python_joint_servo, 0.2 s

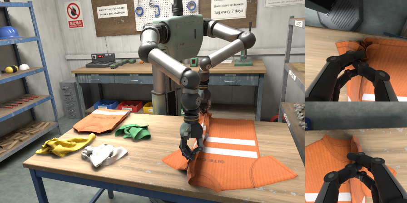R joints 79 45 -100 50 -67 -1 -120, 628 -500 908, 8 -9 -99, -81 -59 -1, 0, tips 0 3 139, 23 -9 139, 0 16 149, -23 -6 141. L joints 79 -1 -118 114 -66 -23 58, 282 -34 869, 2 -3 -100, 81 59 -1, 0, tips 0 1 141, 23 7 139, 0 -14 147, -23 3 142. Torso joints 850. Base. Camera 1221 -1103 1449, -77 55 -33, 61 79 -8
right.servo_j([1.376, 0.784, -1.745, 0.865, -1.174, -0.013, -2.087])
right.gripper.move(0.000)
right.move_thumb(0.000, 0.003, 0.139)
right.move_index(0.023, -0.009, 0.139)
right.move_middle(0.000, 0.016, 0.149)
right.move_ring(-0.023, -0.006, 0.141)
left.servo_j([1.383, -0.010, -2.062, 1.981, -1.160, -0.396, 1.019])
left.gripper.move(0.000)
left.move_thumb(0.000, 0.001, 0.141)
left.move_index(0.023, 0.007, 0.139)
left.move_middle(0.000, -0.014, 0.147)
left.move_ring(-0.023, 0.003, 0.142)
torso.move(0.850)
base.move(0.000, 0.000, 0.000)

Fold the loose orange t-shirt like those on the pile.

right.servo_j([1.426, 0.749, -1.745, 0.881, -1.209, -0.050, -2.061])
right.move_thumb(0.000, 0.021, 0.127)
right.move_middle(0.000, -0.013, 0.137)
right.move_ring(-0.023, -0.010, 0.139)
left.servo_j([1.430, 0.028, -2.050, 2.022, -1.162, -0.374, 1.039])
left.move_thumb(0.000, -0.020, 0.126)
left.move_middle(0.000, 0.010, 0.137)
left.move_ring(-0.023, 0.008, 0.138)
